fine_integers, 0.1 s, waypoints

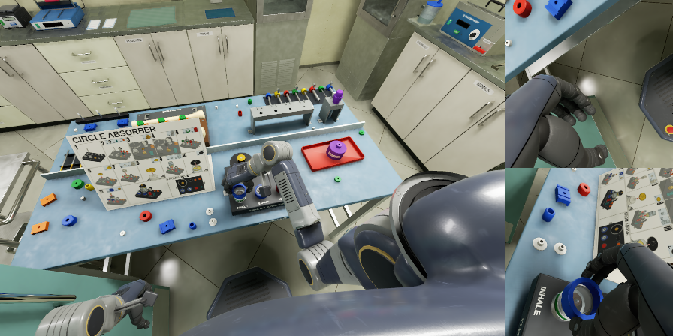R 420 -78 107, 0 0 -100, 37 93 0, 48, tips 14 15 124, 24 78 125, 6 79 125, -10 42 56, -22 42 51. L 157 252 93, -47 0 -88, -88 0 47, 40, tips 15 -19 124, 21 -74 125, 4 -74 126, -12 -75 122, -27 -77 109. Base. Head -18 56. Camera 98 -22 738, 53 -17 -83, -31 -95 0
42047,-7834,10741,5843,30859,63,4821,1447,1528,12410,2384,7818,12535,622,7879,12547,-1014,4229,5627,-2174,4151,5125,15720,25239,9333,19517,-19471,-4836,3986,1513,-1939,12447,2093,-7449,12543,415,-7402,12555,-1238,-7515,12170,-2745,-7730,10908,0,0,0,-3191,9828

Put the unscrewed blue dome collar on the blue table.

42116,-7381,11833,5900,30883,47,3333,1543,2786,12247,2293,7089,12448,636,7291,12358,-968,4112,5744,-2085,4024,5252,15779,25284,9312,19516,-19470,-4835,3960,1526,-1883,12461,2091,-7389,12588,414,-7396,12558,-1242,-7509,12168,-2739,-7715,10908,43,5,2,-3176,9759
